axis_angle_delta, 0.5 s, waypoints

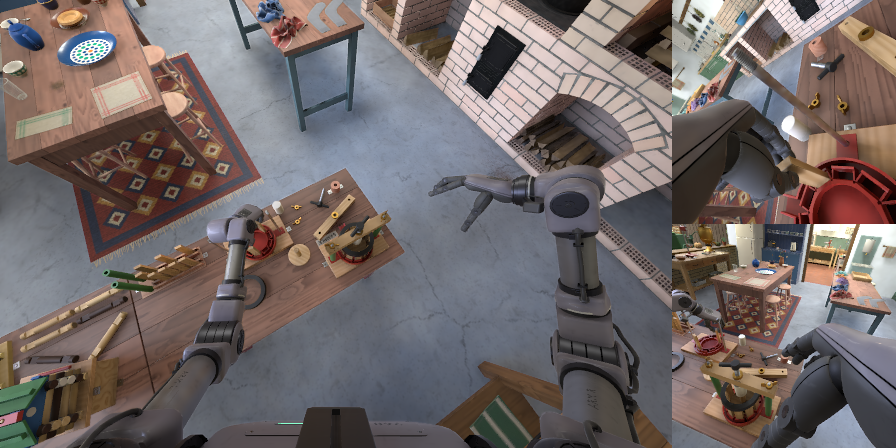R 461 -291 459, -26 42 -87, 86 52 0, 96, tips 15 -12 123, 26 105 124, 5 106 125, -16 106 122, -40 102 103. L 552 319 133, 7 14 -99, -91 42 -1, 10, tips 15 -32 125, 21 -57 126, 5 -57 125, -12 -43 55, -28 -40 51. Base. Head 0 69. Camera 216 0 981, 36 0 -93, 0 -100 0

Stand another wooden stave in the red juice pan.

right position: 0.0 0.0 0.0; thumb: 0.0 0.0 0.0
left position: -0.2 2.2 3.7; rotation: -0.40 -0.01 0.92 4.6; gripper: 3.1; thumb: 0.0 0.8 0.0; index: 0.1 -1.2 -0.1; middle: 0.0 -1.1 0.0; ring: 0.0 0.3 0.9; little: 0.1 0.2 0.8
base: 0.0 0.0 0.0
